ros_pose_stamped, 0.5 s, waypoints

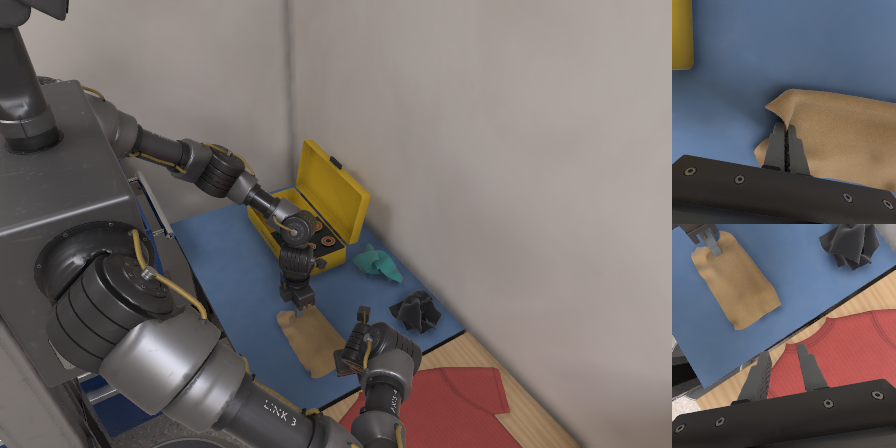R 475 -192 144, 24 35 -91, 93 -36 11, 33. L 475 105 15, 0 0 -100, -1 -100 0, 2. Base. Camera 88 -672 1072, 41 64 -65, 85 -52 3
right_pose: {position: {x: 0.4746, y: -0.1917, z: 0.1440}, orientation: {x: -0.800, y: -0.560, z: -0.205, w: 0.075}}
right_gripper: {position: 0.0335}
left_pose: {position: {x: 0.4748, y: 0.1047, z: 0.0147}, orientation: {x: 1.000, y: -0.003, z: 0.000, w: 0.000}}
left_gripper: {position: 0.0025}
base: {forward: 0.0000, left: 0.0000, turn_left: 0.000}

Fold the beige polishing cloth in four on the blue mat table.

right_pose: {position: {x: 0.4750, y: -0.1916, z: 0.1438}, orientation: {x: -0.800, y: -0.560, z: -0.204, w: 0.075}}
left_pose: {position: {x: 0.4751, y: 0.0993, z: 0.0484}, orientation: {x: 1.000, y: -0.003, z: 0.000, w: 0.000}}
left_gripper: {position: 0.0000}
